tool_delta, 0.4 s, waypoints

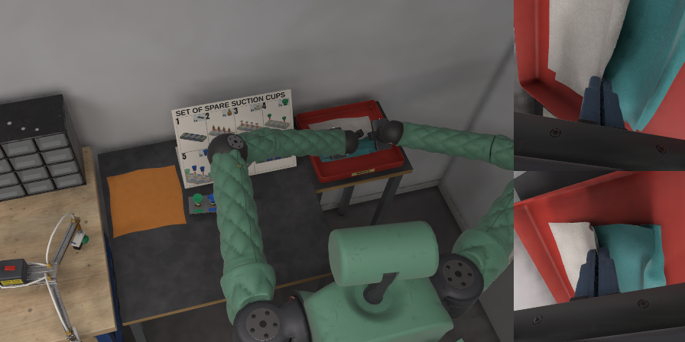R 500 1720 1356, -15 81 57, 21 59 -78, 2. L 330 1720 1309, -15 81 57, 21 59 -78, 2. Base. Camera 2602, 3 82 57, 100 -4 0

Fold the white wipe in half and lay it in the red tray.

R500500500499500500515 L500499499498500500515 B500500500
